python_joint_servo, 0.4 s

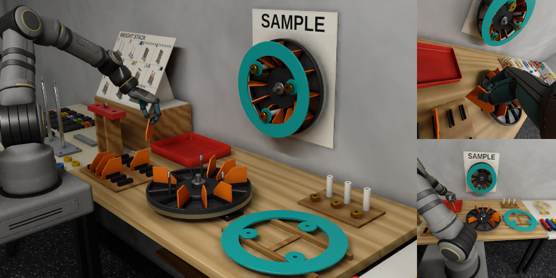R joints -67 31 -48 103 -19 44 97, 506 120 986, 10 7 -99, 56 -83 0, 0, tips 12 33 105, 17 45 106, 4 46 106. Torso joints 576. Base. Camera -351 -1185 1430, 61 73 -31, 76 -65 -4
arm.servo_j([-1.167, 0.535, -0.837, 1.803, -0.333, 0.769, 1.684])
arm.gripper.move(0.000)
arm.move_thumb(0.012, 0.033, 0.105)
arm.move_index(0.017, 0.045, 0.106)
arm.move_middle(0.004, 0.046, 0.106)
torso.move(0.576)
base.move(0.000, 0.000, 0.000)

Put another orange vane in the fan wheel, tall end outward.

arm.servo_j([-1.086, 0.306, -0.853, 2.033, -0.488, 0.468, 1.353])
arm.move_thumb(0.013, 0.040, 0.102)
arm.move_index(0.018, 0.039, 0.104)
arm.move_middle(0.004, 0.045, 0.105)
